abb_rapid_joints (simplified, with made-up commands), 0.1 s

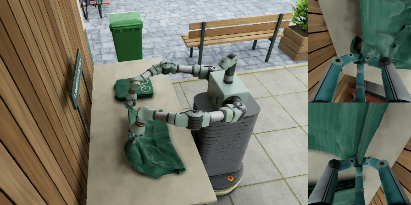R joints 100 22 -111 54 -104 77 -151, 725 -215 894, 32 0 -95, 90 -31 31, 3, tips 0 -11 144, 8 3 142, -8 3 142. L joints 111 24 -114 57 -101 81 -148, 720 226 995, 38 0 -93, -85 -41 -34, 3, tips 0 12 144, 10 -2 143, -6 -2 143. Torso joints 281. Base. Camera 700 1183 2117, -10 -75 -65, -99 17 -4
T_ROB_R: MoveAbsJ [99.5,21.5,-111.0,53.5,-104.1,76.6,-151.4], v10, fine, tool0;
T_ROB_R: g_MoveTo 2.5;
T_ROB_R: Set_thumb [0.0,-10.5,143.6];
T_ROB_R: Set_index [8.1,3.3,142.5];
T_ROB_R: Set_middle [-7.9,3.0,142.5];
T_ROB_L: MoveAbsJ [110.5,23.7,-114.0,57.3,-100.5,80.9,-147.6], v10, fine, tool0;
T_ROB_L: g_MoveTo 2.8;
T_ROB_L: Set_thumb [0.0,11.8,144.3];
T_ROB_L: Set_index [9.6,-1.6,143.3];
T_ROB_L: Set_middle [-6.4,-1.8,142.5];
Set_torso [281.4];
Set_base [0.0,0.0,0.0];

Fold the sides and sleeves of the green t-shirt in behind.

T_ROB_R: MoveAbsJ [99.0,21.1,-110.9,52.3,-104.0,76.3,-151.9], v50, fine, tool0;
T_ROB_R: g_MoveTo 15.6;
T_ROB_R: Set_thumb [0.0,9.1,131.3];
T_ROB_R: Set_index [-17.1,-9.6,122.4];
T_ROB_R: Set_middle [16.7,-9.8,123.2];
T_ROB_L: MoveAbsJ [109.7,22.7,-113.8,55.1,-100.2,80.8,-148.6], v100, fine, tool0;
T_ROB_L: g_MoveTo 17.6;
T_ROB_L: Set_thumb [0.0,-10.2,130.3];
T_ROB_L: Set_index [-18.0,9.7,122.1];
T_ROB_L: Set_middle [16.9,10.2,122.7];
Set_base [-0.1,0.0,0.0];
